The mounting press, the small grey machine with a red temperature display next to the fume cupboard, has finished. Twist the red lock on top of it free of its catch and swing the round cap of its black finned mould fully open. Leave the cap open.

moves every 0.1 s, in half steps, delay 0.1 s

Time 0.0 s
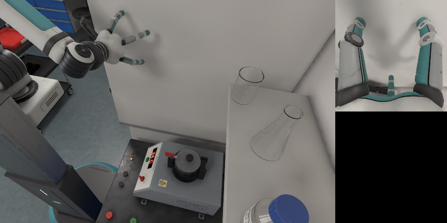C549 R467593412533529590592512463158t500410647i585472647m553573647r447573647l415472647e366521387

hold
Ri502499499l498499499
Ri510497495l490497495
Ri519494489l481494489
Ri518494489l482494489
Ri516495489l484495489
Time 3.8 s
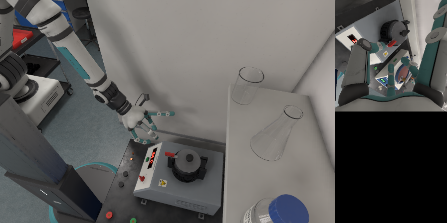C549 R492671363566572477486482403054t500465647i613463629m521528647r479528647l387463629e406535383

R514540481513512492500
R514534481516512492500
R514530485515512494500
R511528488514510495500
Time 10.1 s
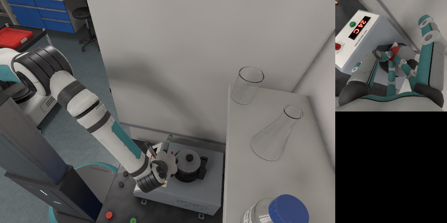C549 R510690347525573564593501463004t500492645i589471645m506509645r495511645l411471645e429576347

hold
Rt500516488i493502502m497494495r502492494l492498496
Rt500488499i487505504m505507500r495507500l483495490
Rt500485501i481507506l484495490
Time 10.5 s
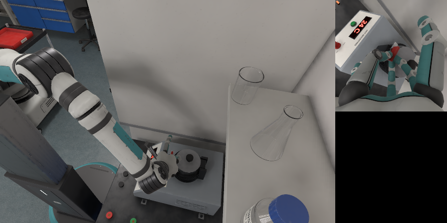C549 R510690347525573564593501463008t500491645i583473647m507510645r494512644l404469641e429577347

Rt500469510i480507505m505507500r495507500l487495490
Rt500469508i480506503m505507500r495507500l491497492
Rt500468505i480506502m505507499r493508501l494498495
Rt500467500i480506500m506508500r494506502
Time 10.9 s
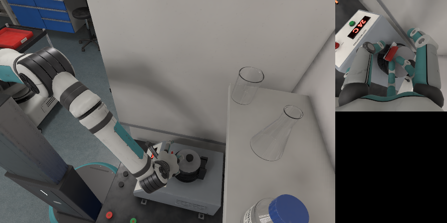C549 R510690347525573564593500463045t500455653i559481652m513519644r488520644l391464631e429576347

Rt500467497i481506499m507510502r496503502
Rt500467493i485505498m509511502
Rt500468489i489504497m509512502
Rt500473489i492503497m509511501
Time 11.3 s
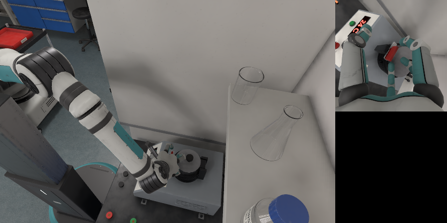C549 R510690347525573564593500463087t500413647i539487650m522531646r484524646l389464630e429576347

Rt500482492i494502497m506509501
R498496503t500488493
R498488503496506495500t500493496m502503500
R498480503493512490500
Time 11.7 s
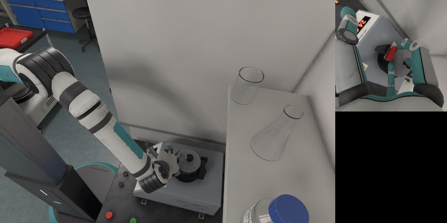C549 R510689347527573563592499461107t500392637i534489647m528539647r484524646l389464630e429574348

R496476505492520484500
R497478508490524480500
R500482507487526480500t500501500
R504486508487526480500
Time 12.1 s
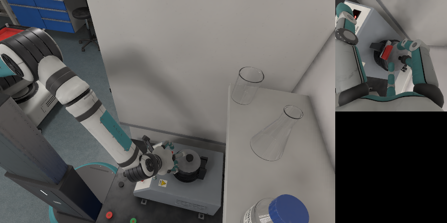C549 R511685348547572551583483447108t500391637i534489647m529540647r484524646l389464630e424563351

R506490509484526481500
R506492509482526484500
R507494510480526487500
R510496510480526490500
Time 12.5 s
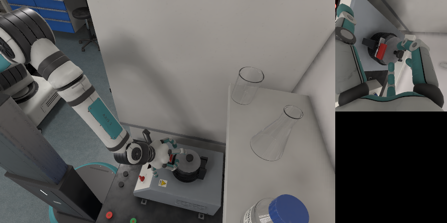C549 R513683349564571530568466435108t500392637i534489647m529540647r484524646l389464630e421556357

R511500508480526493500
R513502510479524494500
R514502508480522497500
R514504508481520498500
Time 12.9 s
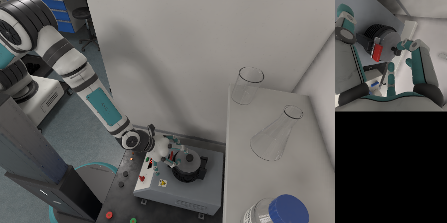C549 R516684350570571507554453430108t500392637i534489647m529540647r484524646l389464630e423553365

R515506506483518500500
R519510504484518501500
R525516504484518501500
R529520504487514500500
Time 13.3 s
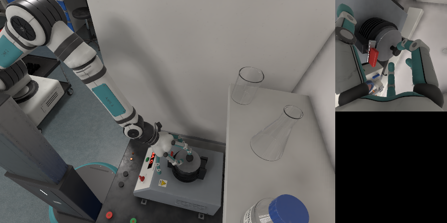C549 R521687350570571489545445430108t500392637i534489647m529540647r484524646l389464630e427555371

R530526500494508501500
R528524496497504500500
R521518496
R511510498
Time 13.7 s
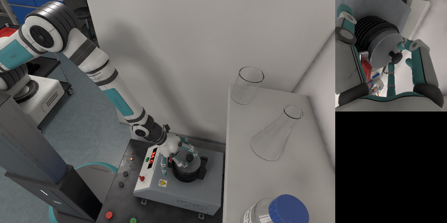C549 R527692350569571484543443430108t500392637i534489647m529540647r484524646l389464630e432562372

hold
hold
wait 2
Ri492502501r505493501
hold
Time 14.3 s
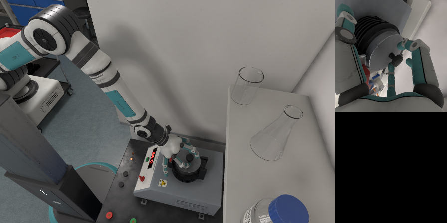C549 R528693350569571484543443430108t500392637i533489647m529540647r484523646l389464630e432562372

Ri492503501r505493500
Ri492503501r505493500
Ri492503500r505493500
Ri492503500r505493499
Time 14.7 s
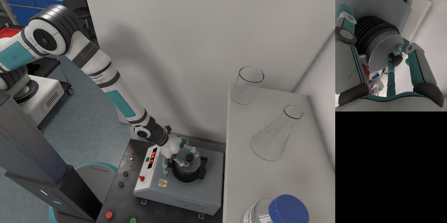C549 R528693349569571484543443430101t500392636i524492649m529540647r489515648l389464630e432562372

Ri490503499r505493499
Ri489503498r505493499
Ri488504496r506493498
Ri487505494r507492496
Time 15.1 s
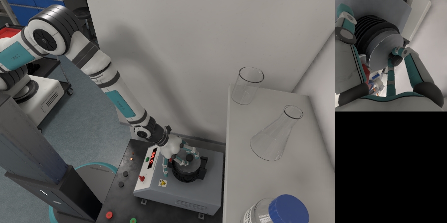C549 R528693349569571484543443430098t500392636i514495648m529540647r491511649l389464630e432562372

Ri487506493
Rr507492496
Ri490506494
R500496503t500499500i491506495r507491495
R502490501
R504482501i493506496
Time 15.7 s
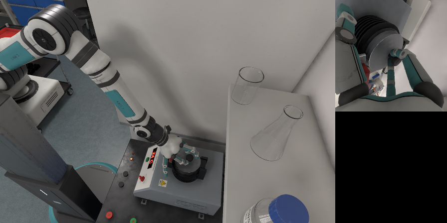C549 R528693349569571484543443430099t500391636i510494648m529540647r490511650l389464630e432562372

R507476500
R510470500500500497500
R511466498
R512468497
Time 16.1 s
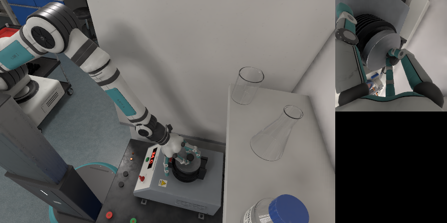C549 R529689349569571485543443430100t500391636i508491647m529540647r487507650l389464630e431560373

R511466498
R514468498500500497500
R517472498r509497496
R517476498i497511497
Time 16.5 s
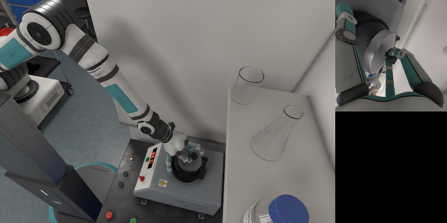C549 R533685348569571485543443430099t500391636i507490647m529540647r488506649l389464630e430558373

R518478496
R520480497500500497500
R521482496
R520486497
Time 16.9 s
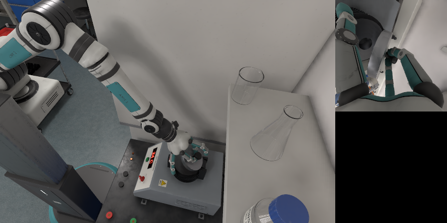C549 R536681347569570485543443430100t500391636i507490647m529540647r486505649l389464630e430559373

R517488498
hold
hold
hold
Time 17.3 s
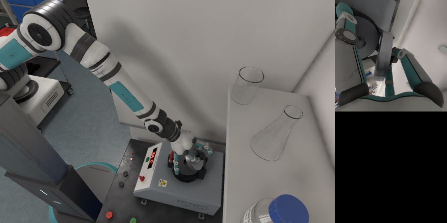C549 R539680347569570485542443430099t500391636i507490647m529540647r486505649l389464630e430559373

Rt500521510i508497501r495507501l511504508
Rt500534515l516505511
Rt500533513i508498501l517506511
Rt500527505i509500500r497509500l518506510
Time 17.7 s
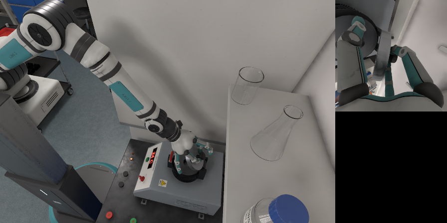C549 R539680347570570484542442430084t500420650i513487648m529540647r481509649l403468639e430559373

Rt500518501i510502500r499510500l519506508
Rt500515499i510502500r500511500l519506507
R497506500t500515497i509499499r498510500l520506506
Rt500514496i509498499r496509499l520506504
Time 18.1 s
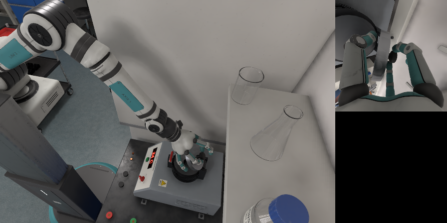C549 R540680347570570484542442430074t500443650i524488647m529540647r480520649l425476649e430560373

Rt500510497i510499500r496508499l518506503
Rt500506498i512499500r496509499l514505501
Rt500508497i513498501r495510500l510503499
R499496502t500510496i513497500r494511500l507502499
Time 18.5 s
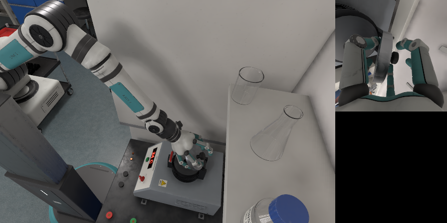C549 R539681347570570484542442430076t500451647i536487647m529540647r475531648l444482651e431560373

R499494502t500512495i510497500l506502498
R497486500498500499500t500512496i506498500r497504500l506502498
R494474501500500497500t500511498l506502498
R496462502501500496500t500510500l506502497
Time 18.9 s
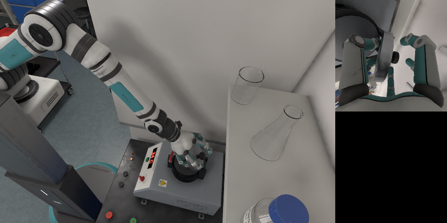C549 R538680347570570484542442431079t500454645i546484647m529540647r471538648l451484649e430559373

R497456500501502496500t500509501
R503454500499502494500t500508501l502501499
R510456500t500506501l501501500
R520462497499500494500t500504499
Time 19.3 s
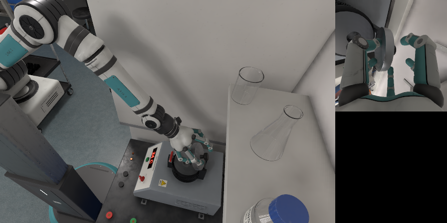C549 R539672347572568484541440431079t500455648i546484647m529540647r470538648l455485647e426554374

R526468495499500494500t500502498
R532474494500500493500t500501496
R535480494499500492500t500501495
R536486492498502493500t500500495l503502499
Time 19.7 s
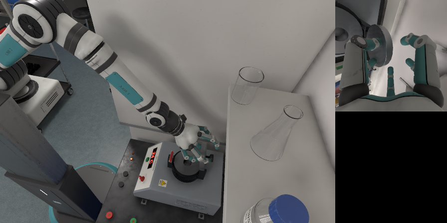C549 R545667345575565483538438431079t500454645i546484647m529540647r470538648l453483647e427555373

R535490494499502494500t500499498l505505498
R528494496499500494500t500498502l507508498
R517496498t500499504l510511497
R507496500l511512498
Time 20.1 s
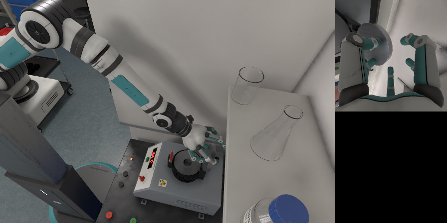C549 R551666344576563482536437431080t500453645i546484647m529540647r470538648l455485646e429558373

Rl511512499
Rl509511500
R507496500l508510501
R506496502t500498500i528491501r501502499l468493503
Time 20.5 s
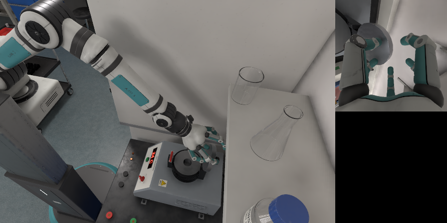C549 R550666344575563482536437431080t500453646i546484647m529540647r470538648l457487647e429558373

R492490504t500494500i561482487m502503500r499505499l422473472
R471484508t500491500i560482483m504506500r496507499l421472465
R441472515500498497500t500489500i535490485m506508500r494509499l462484479
R422460521t500489500i515495489m507509500r493509499l493497494
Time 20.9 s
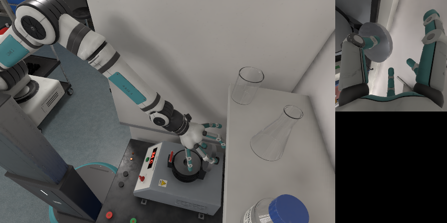C549 R545662345577562482536437431094t500444646i607465635m532544647r468544647l383462625e425552374

R414456521t500489500i506498495m507510500r493510500l504501504
R417458520t500489500m507510500r493510500
R420460520t500489500m507510500r493510500
R420462520t500489500m507509500r493509500l499500499
